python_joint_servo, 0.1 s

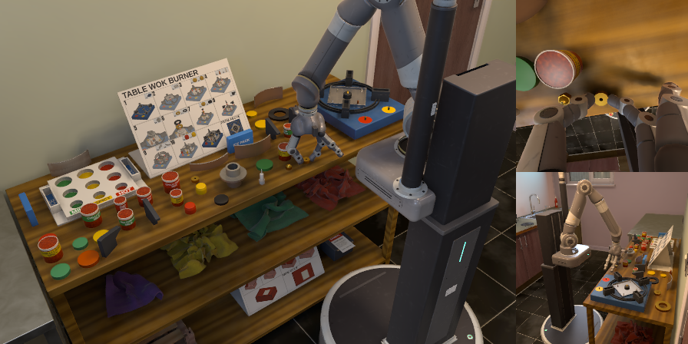R joints -44 16 -13 136 0 33 116, 369 187 25, 0 0 -100, -19 -98 0, 20, tips 0 -24 175, 30 107 171, 0 19 178, -30 112 168. Torso joints 743. Base. Camera -755 1002 1010, 70 -39 -60, -51 -86 -4
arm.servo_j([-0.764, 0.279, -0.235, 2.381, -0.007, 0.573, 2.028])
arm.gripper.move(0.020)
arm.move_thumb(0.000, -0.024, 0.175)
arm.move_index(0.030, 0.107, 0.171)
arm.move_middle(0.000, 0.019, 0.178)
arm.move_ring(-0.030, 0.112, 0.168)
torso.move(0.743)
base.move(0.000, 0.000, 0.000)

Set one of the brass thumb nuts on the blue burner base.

arm.servo_j([-0.765, 0.277, -0.236, 2.381, -0.009, 0.576, 2.029])
arm.gripper.move(0.005)
arm.move_thumb(0.000, -0.017, 0.173)
arm.move_index(0.030, 0.108, 0.170)
arm.move_middle(0.000, 0.008, 0.173)
arm.move_ring(-0.030, 0.105, 0.171)
